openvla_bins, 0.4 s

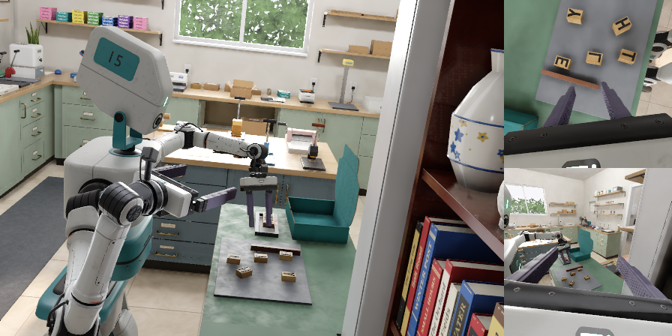R -102 30 1161, 51 -13 85, 83 36 -43, 128. L 30 199 1902, 4 100 -4, -92 2 -38, 56. Base. Camera 1704, 10 -95 -29

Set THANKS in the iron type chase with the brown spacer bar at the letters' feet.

128 128 128 128 128 128 255 111 150 55 107 99 107 112 128 128 128
